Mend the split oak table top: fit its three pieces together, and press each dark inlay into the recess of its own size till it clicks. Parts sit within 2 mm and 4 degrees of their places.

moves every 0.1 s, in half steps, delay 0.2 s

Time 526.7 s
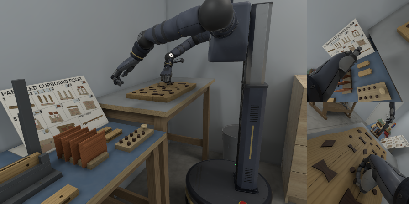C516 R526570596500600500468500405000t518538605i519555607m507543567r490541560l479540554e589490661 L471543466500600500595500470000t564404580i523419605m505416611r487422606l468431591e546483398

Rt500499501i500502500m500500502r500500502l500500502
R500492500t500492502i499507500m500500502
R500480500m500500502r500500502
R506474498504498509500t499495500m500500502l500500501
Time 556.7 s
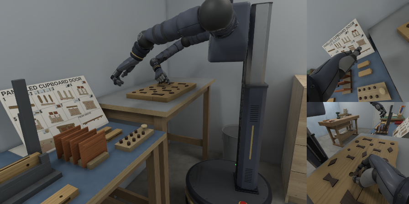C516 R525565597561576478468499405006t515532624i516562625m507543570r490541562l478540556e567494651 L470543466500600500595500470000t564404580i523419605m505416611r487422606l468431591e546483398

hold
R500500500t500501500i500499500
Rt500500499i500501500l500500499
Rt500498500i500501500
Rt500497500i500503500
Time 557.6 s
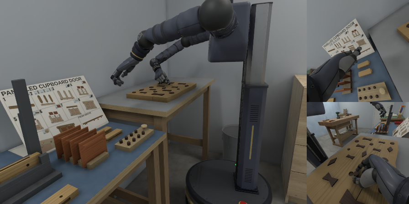C516 R525566597561577478468499405010t515529624i515565626m507543571r490541562l478540556e567494651 L470543466500600500595500470000t564404580i523419605m505416611r487422606l468431591e546483398

Rm500500502r500500502
Rl501500501
Rr500499502l501499501
Rm499500501
hold
Rl500500501
R500498500
R500496500
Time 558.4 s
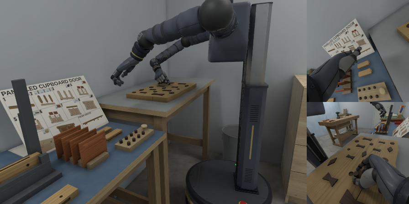C516 R525566597561577478468499405012t515527624i515567626m506543574r491540566l479539559e567494651 L470543466500600500595500470000t564404580i523419605m505416611r487422606l468431591e546483398

hold
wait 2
Rt500504500i501493499
hold
Rt500504500i501495500
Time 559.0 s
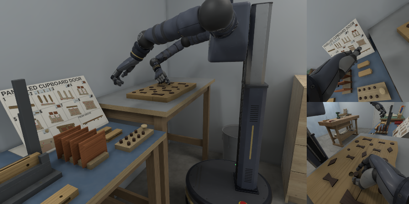C516 R525565597561577478468499405012t515527624i515567626m506543574r491540566l479539560e567494651 L471543466500600500595500470000t564404580i523419605m505416611r487422606l468431591e546483398

Rt500499500i499500500
Rt500503499i500496499m500500499r500500498l500500498
Rm500500497r500500497
Rt501505499i501495499l501500497
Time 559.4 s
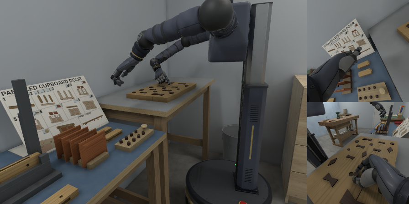C516 R525565597561577478468499405007t515530624i516562626m506543574r491540566l479539560e567494651 L471543466500600500595500470000t564404580i523419605m505416611r487422606l468431591e546483398

Rm500500497r500500497
Rm500500497l500500498
Rt500505499m500500497r499501498l500501498
Rm500500497r499501498
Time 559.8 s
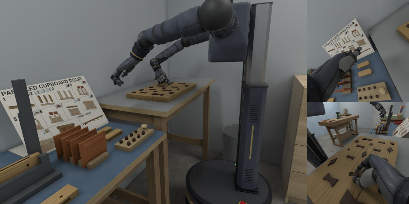C516 R525565597561577478468499405006t515531624i516560625m506543570r491540562l479539556e567494651 L470543466500600500595500470000t564404580i523419605m505416611r487422606l468431591e546483398

R502498499t500504499i500497499l500501499
R502496499t500503499i500498499m501500500
R500494500m500500501
R502494499t500502500r500500501l500499501
R506494498m500500501
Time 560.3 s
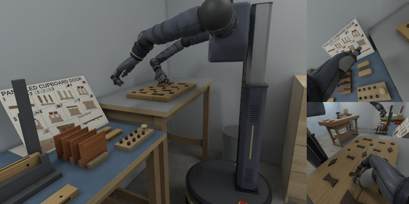C516 R525565597561577478468499405006t515531624i516560625m506544568r490541561l478540555e567493651 L470543466500600500595500470000t564404580i523419605m505416611r487422606l468431591e546483398

R512496497i500498500m500500502
R517498493r500500501l501500501
R519502492
R516504495r500500501
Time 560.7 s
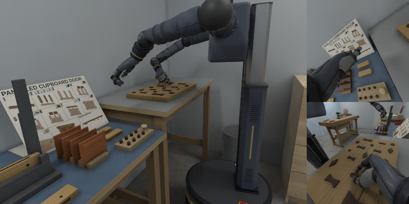C516 R527564596561577478468499405006t515531624i516561625m507544569r490541561l478540556e569493652 L470543466500600500595500470000t564404580i523419605m505416611r487422606l468431591e546483398

R509506496
hold
R500504500t500502499m500500501
Ri500498499
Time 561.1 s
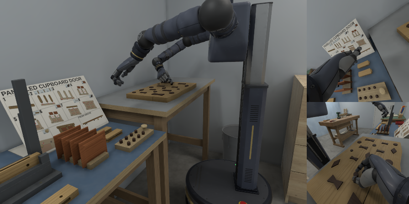C516 R530564595560577478468499405006t515531624i515561626m506544570r490541563l479540556e571493653 L471543466500600500595500470000t564404580i523419605m505416611r487422606l468431591e546483398

hold
hold
hold
hold
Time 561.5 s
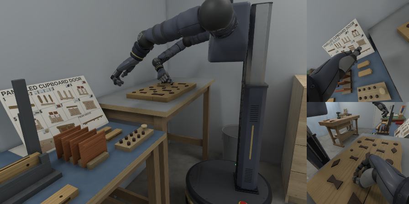C516 R530565595561577478468499405006t515531624i515561625m506544571r490541563l479540556e571493653 L470543466500600500595500470000t564404580i523419605m505416611r487422606l468431591e546483398

R503500501
R503502501
hold
hold
hold
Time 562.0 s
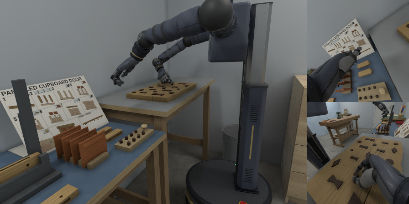C516 R530565595561577478468499405006t515531624i515561625m506544571r490541563l479540556e571493653 L471543466500600500595500470000t564404580i523419605m505416611r487422606l468431591e546483398

hold
R500500500
hold
R500502500
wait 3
Rt500501500i500499500
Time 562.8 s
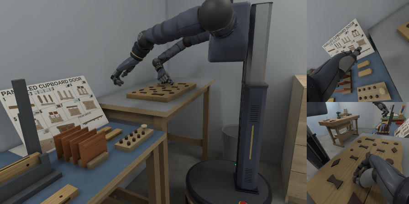C516 R530566595561577478468499405006t515531624i515561625m506544571r490541563l479540556e571494653 L470543466500600500595500470000t564404580i523419605m505416611r487422606l468431591e546483398

Rt501500500i500499500
Rt500498500i500501500
Rt500497500i500503500
Rt500496500i500504500
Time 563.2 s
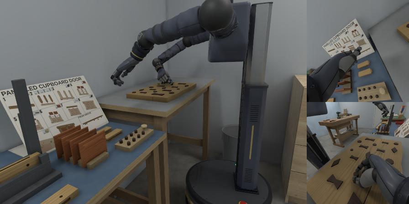C516 R530566595561577478468499405007t515530624i515561625m506544571r490541563l479540556e571494653 L471543466500600500595500470000t564404580i523419605m505416611r487422606l468431591e546483398

Ri500505500
Rm500500502r500500502l500500502
hold
Rm500500502r500500502
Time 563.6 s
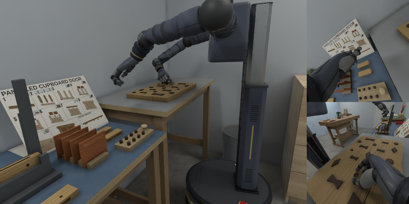C516 R530566595561577478468499405013t515526624i516566625m506544571r490541563l479540557e571494653 L471543466500600500595500470000t564404580i523419605m505416611r487422606l468431591e546483398

Rr500500502l500500501
Rm500500501
hold
hold
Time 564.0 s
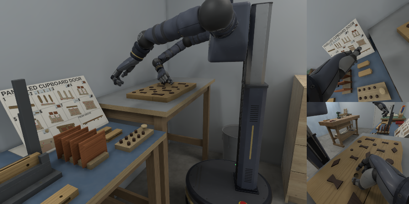C516 R530566595561577478468499405014t515526624i516567625m507544573r490541565l478540559e571494653 L470543466500600500595500470000t564404580i523419605m505416611r487422606l468431591e546483398

R500496500
R500492500
R500486500
R500480500
R500470500502500506500e511474510
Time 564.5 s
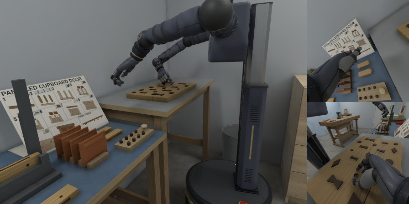C516 R530565595561577478468499405014t515526624i516567625m507543574r490541566l478540559e571493653 L470543466500600500595500470000t564404580i523419605m505416611r487422606l468431591e546483398

R502462499504500514500
R504456499507500522500
R506454498510500529500
R504460499511500531500
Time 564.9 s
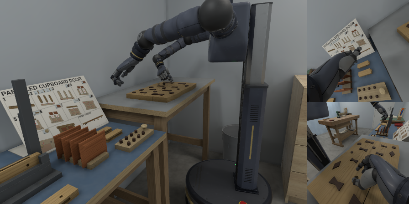C516 R530559595557580479468498405014t515526624i516567625m507543574r490541566l478540559e573489655 L470543466500600500595500470000t564404580i523419605m505416611r487422606l468431591e546483398

R504472499510500529500
R503486498505500518500
hold
hold
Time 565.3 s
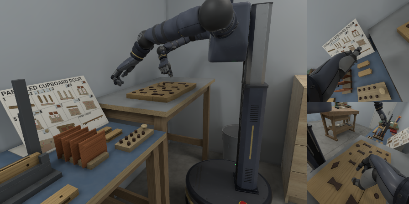C516 R530551595537592486468499405014t515526624i516567625m507544574r490541566l478540559e583482660 L471543466500600500595500470000t564404580i523419605m505416611r487422606l468431591e546483398

R493504504499508496500t500498500i500503500
R488508508497518492500e500500500
R483510511496528491500i499502500e507498503
R483512514496534491500
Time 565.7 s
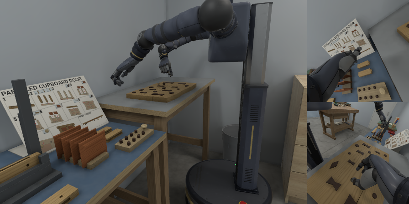C516 R530551595535593486466498406015t515526624i516568625m507544574r490541566l478540559e584482660 L470543466500600500595500470000t564404580i523419605m505416611r487422606l468431591e546483398

R480512513493534490500
R478514514493534490500
R480514513493534490500
R481514515492536491500
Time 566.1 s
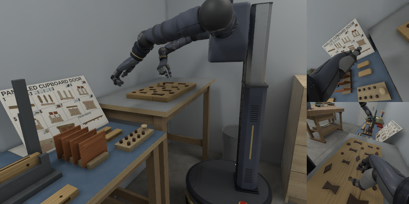C516 R526553597537589474445498417017t515524624i515570625m507544574r490541566l478540559e586483661 L471543466500600500595500470000t564404580i523419605m505416611r487422606l468431591e546483398

R481514515491536494500
R483514514491534494500
R483516514490534492500e511506502
R482520512491534494500
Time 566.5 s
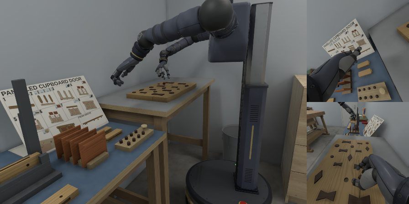C516 R521556600534584459424498435017t515524624i515570625m507544574r490541566l478540559e589486662 L470543466500600500595500470000t564404580i523419605m505416611r487422606l468431591e546483398

R485526510492526496500
R493526507496516498500
R497516502497508499500
R498504501
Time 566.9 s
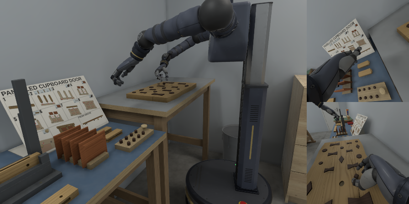C516 R517560602527579445411499454017t515524624i515570625m507544574r490541566l478540559e592488662 L470543466500600500595500470000t564404580i523419605m505416611r487422606l468431591e546482398

hold
hold
R503504501501516502500
R504510499501530502500
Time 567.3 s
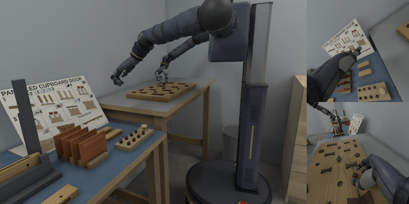C516 R517562602525579443410499457017t515524624i515570625m507544574r490541566l478540559e592489662 L471543466500600500595500470000t564404580i523419605m505416611r487422606l468431591e546482398

R506512498500522500500
R502512499
R499510498
R499508498
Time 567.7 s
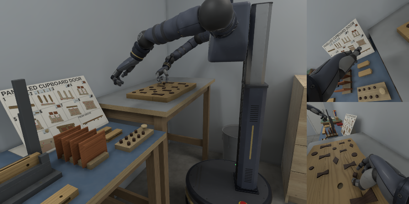C516 R517564602517579441404498471017t515524624i515570625m507544574r490541566l478540559e596489663 L471543466500600500595500470000t564404580i523419605m505416611r487422606l468431591e546482398

hold
hold
hold
hold
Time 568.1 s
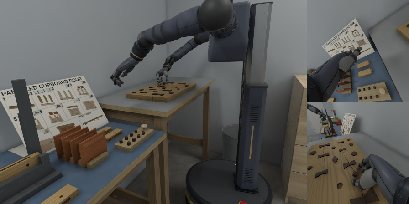C516 R517566602517579441404498471017t515524624i515570625m507544574r490541566l478540559e596490663 L470543466500600500595500470000t564404580i523419605m505416611r487422606l468431591e546482398

Rt500503500i500496500
Rt500504500i500495500
Rt500504500i500495500
Rt500504500i501494500
Ri501495500
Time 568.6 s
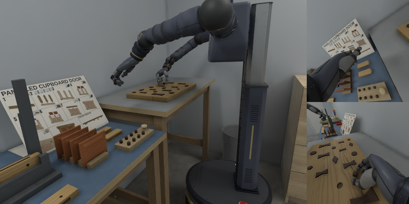C516 R517566602517579441404498471014t515526624i515567626m507544574r490541566l478540559e596490663 L470543466500600500595500470000t564404580i523419605m505416611r487422606l468431591e546482398

Rt500503500
Rt500503500i500498500
Rt499500500i500498499
Rt500504499i501493498m500500498r500500498l501500499
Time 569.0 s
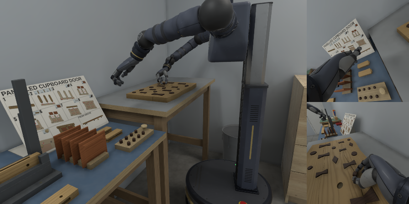C516 R517566602517579441404498471007t515530624i516561626m507544574r490541566l478540559e596490663 L470543466500600500595500470000t564404580i523419605m505416611r487422606l468431591e546482398

Rm500500497r500500497l501500497
Rt501506499m500500497
Ri500496499m500500497r500500497l500500498
Rm500500497r500500497l500500498
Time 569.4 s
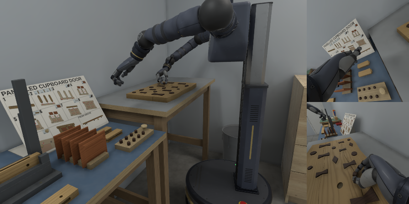C516 R517566602517579441404498471006t515530624i516559625m507544572r490541564l479540558e596490663 L471543466500600500595500470000t564404580i523419605m505416611r487422606l468431591e546482398

Rm500500497
hold
Rt501504499m500500498r500501498l500501499
R500496500
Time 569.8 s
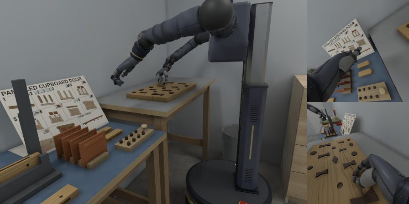C516 R517566602517579441404498471006t515531624i516560625m507544569r490540561l479540555e596490663 L471543466500600500595500470000t564404580i523419605m505416611r487422606l468431591e546482398

R500492500t500504499r500501499
R502488499506496501500t500503499i501497499
R502484496512490504500m500500501r500500501l501500501
R503482493522482507500i500497499
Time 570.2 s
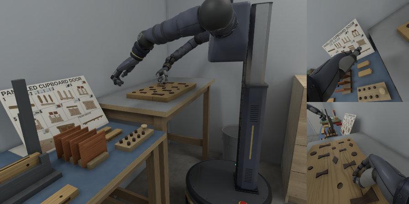C516 R517565602517579441404498471006t515531624i516560625m507544567r490541559l478541554e596490663 L470543466500600500595500470000t564404580i523419605m505416611r487422606l468431591e546482398

R507482488530472514500t500504499
R510484486540464521500m500500501r500500501
R513486484546456527500
R518490483549450535500e492470498
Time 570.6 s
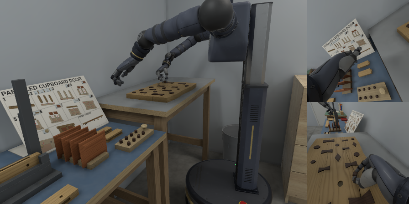C516 R518562601518588456409498458006t515530624i516560625m507544568r490541560l479541555e594484663 L470543466500600500595500470000t564404580i523419605m505416611r487422606l468431591e546482398

R522494483549448542500l500499501e506488501
R523498485546448549500e517500503
R523502487540446553500
R524508489535446556500
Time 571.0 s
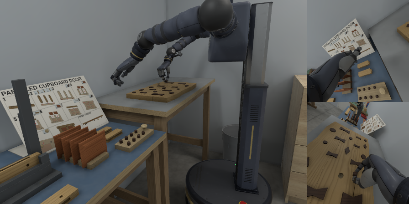C516 R521560599502600496431498428006t515530624i516560625m507544568r490541561l479540555e592478663 L470543466500600500595500470000t564404580i523419605m505416611r487422606l468431591e546482398

R526512492528446558500
R523512495520450556500
R519514497515458552500
R515514497509474539500
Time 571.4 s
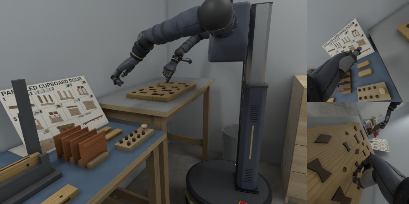C516 R525561597458590514466499406006t515530624i516560625m507544568r490541561l479540556e601481664 L470543466500600500595500470000t564404580i523419605m505416611r487422606l468431591e546483398

R511512498504490528500
R507510496503498522500
R505510497503502519500
R506512498502502518500
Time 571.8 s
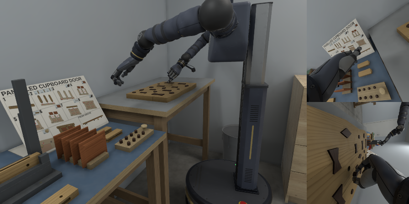C516 R527563596430571508487499401006t515530624i516560625m507544568r490541561l479540556e612489664 L471543466500600500595500470000t564404580i523419605m505416611r487422606l468431591e546483398

R506512501502500513500
R504508502
R500506500
hold
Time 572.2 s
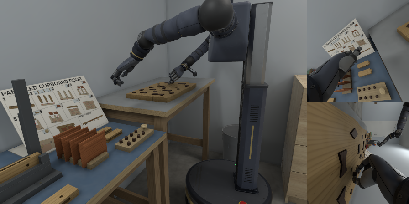C516 R528565596422562510487499401006t515530624i516560625m507544568r490541561l479540556e619497663 L471543466500600500595500470000t564404580i523419605m505416611r487422606l468431591e546483398

R500504500
R500502500
hold
hold
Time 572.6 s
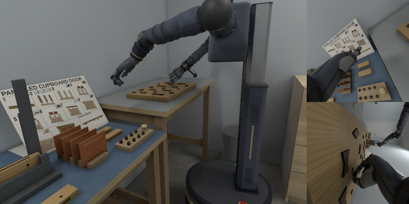C516 R528566596422561510487499401006t515530624i516560625m507544568r490541561l479540556e620498662 L470543466500600500595500470000t564404580i523419605m505416611r487422606l468431591e546483398

Rt501503499i500498500
Rt500501500i500499500
Rt500499500i500500499
Rt500498500i500501499
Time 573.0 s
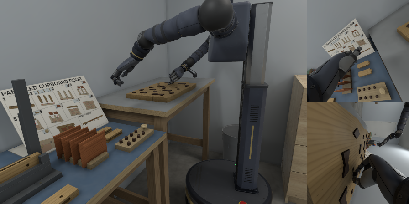C516 R528566596422561510487499401006t515531624i516560625m507544568r490541561l479540556e620498662 L471543466500600500595500470000t564404580i523419605m505416611r487422606l468431591e546483398

Rt500497500i500503500
Rt500496500i500504500
Rt500495500i500507500m500500502r500500502l500500501
Ri499506500m500499503r500499503l500500502
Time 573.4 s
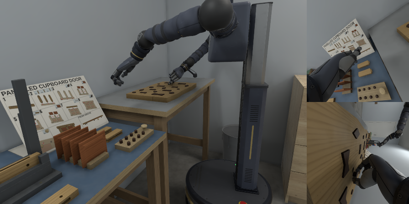C516 R528566596422561510487499401009t515528624i516562625m507544569r490541561l479540556e620498662 L471543466500600500595500470000t564404580i523419605m505416611r487422606l468431591e546483398

Rm500499503r500499503
Rm499500502l500500502
Ri500501500m499500502r500500502
Rm500500502
